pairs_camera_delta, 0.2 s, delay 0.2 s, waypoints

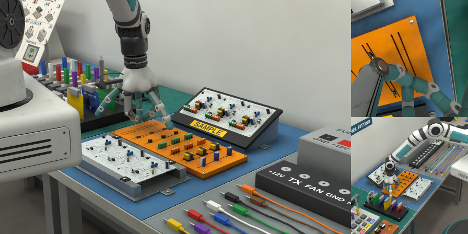R -92 7 1370, 5 93 38, 50 -35 79, 0, tips 0 -6 133, 112 -36 129, 6 6 134, -7 6 134, -113 -36 128. Base. Camera 488, 1 -94 -33

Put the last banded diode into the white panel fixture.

position x=-2 y=-2 z=-7 rotation rx=+0.2 ry=-0.2 rz=-0.1 thumb thumb_x=+0 thumb_y=+2 thumb_z=-2 index index_x=+0 index_y=+0 index_z=+0 middle middle_x=-3 middle_y=-2 middle_z=-2 ring ring_x=+2 ring_y=-1 ring_z=-1 little little_x=+1 little_y=+0 little_z=+1 | base forward=-1 left=+0 turn_left=+0.0
